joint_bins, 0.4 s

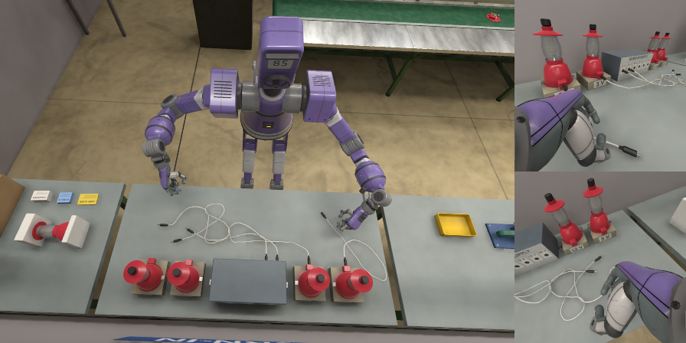R joints -11 52 39 119 77 -80 56, 341 -369 172, -2 70 -72, 74 -47 -48, 11, tips 17 28 106, 17 66 108, 6 43 74, -10 40 66. L joints 27 42 10 79 85 -79 -24, 431 347 66, -21 -53 -82, -95 32 3, 11, tips 17 -28 106, 17 -66 108, 6 -43 74, -10 -41 66. Torso joints 478. Base. Camera 833 -55 1254, -48 1 -88, -3 100 3

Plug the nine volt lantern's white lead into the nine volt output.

128 128 128 128 128 128 128 31 128 128 128 128 128 128 128 128 128 128 128 128 137 123 115 108 134 114 88 29 128 128 128 128 128 128 128 128 128 128 128 128 128 128 128 128
